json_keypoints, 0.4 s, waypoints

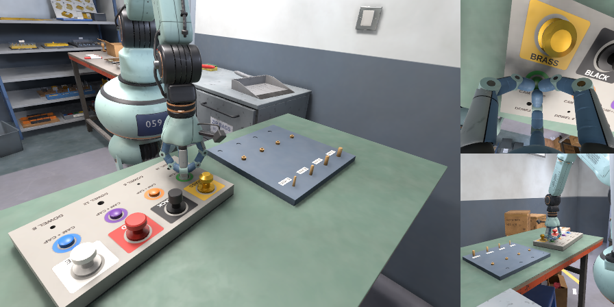R 441 -84 42, 0 0 -100, 5 -100 0, 8, tips 0 -13 133, 9 5 133, -10 6 133. Base. Camera 922 -316 383, -70 53 -47, 59 81 4
{"arm": {"points": [440.1, -83.8, 161.8, 439.9, -70.4, 41.7, 441.2, -97.9, 41.8], "thumb": [0.0, -12.8, 133.0], "index": [9.3, 5.5, 133.2], "middle": [-10.3, 5.9, 133.1]}, "base": [0.0, 0.0, 0.000]}

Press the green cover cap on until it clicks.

{"arm": {"points": [440.6, -84.0, 146.7, 440.6, -74.4, 26.7, 441.6, -94.4, 26.8], "thumb": [0.0, -5.3, 132.4], "index": [4.3, 2.5, 132.7], "middle": [-3.8, 2.4, 132.4]}}
